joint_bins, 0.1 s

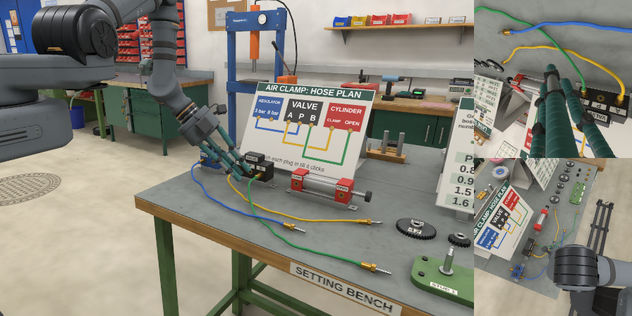R joints 50 -66 58 130 82 -51 117, 512 -217 955, 32 -57 -75, -34 67 -66, 26. Torso joints 914. Camera -158 -671 1283, 77 54 -34, 57 -82 0

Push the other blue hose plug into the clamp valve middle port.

128 143 132 119 135 131 119 52 128
